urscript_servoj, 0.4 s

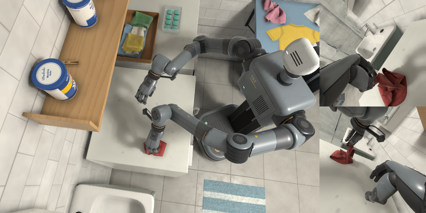R joints 23 48 -11 116 55 -71 5, 608 -223 995, 16 9 -98, 84 52 19, 40, tips 17 19 123, 26 75 124, 6 75 124, -15 75 121. L joints 104 22 -106 75 81 -88 115, 659 24 968, -7 15 -99, -71 -71 -5, 0, tips 18 -43 120, 25 -59 124, 6 -58 124, -13 -54 121. Torso joints 637. Base. Camera 692 213 2095, -11 -31 -94, -94 34 0
servoj([0.3969, 0.8327, -0.1904, 2.0237, 0.9586, -1.2327, 0.0867]) # right
rq_move(150) # right
set_thumb([0.017, 0.019, 0.123]) # right
set_index([0.026, 0.075, 0.124]) # right
set_middle([0.006, 0.075, 0.124]) # right
set_ring([-0.015, 0.075, 0.121]) # right
servoj([1.8129, 0.3864, -1.8533, 1.3066, 1.4058, -1.5324, 2.0071]) # left
rq_move(255) # left
set_thumb([0.018, -0.043, 0.120]) # left
set_index([0.025, -0.059, 0.124]) # left
set_middle([0.006, -0.058, 0.124]) # left
set_ring([-0.013, -0.054, 0.121]) # left
set_torso([0.637])
set_base([0.000, 0.000, 0.0000])

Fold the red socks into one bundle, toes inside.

servoj([0.3966, 0.8324, -0.1898, 2.0228, 0.9598, -1.2322, 0.0857]) # right
set_thumb([0.017, 0.018, 0.124]) # right
servoj([1.8069, 0.3605, -1.8490, 1.2579, 1.4097, -1.5351, 1.9805]) # left
set_thumb([0.021, -0.063, 0.111]) # left
set_index([0.024, -0.042, 0.117]) # left
set_middle([0.006, -0.050, 0.120]) # left
set_ring([-0.013, -0.053, 0.121]) # left
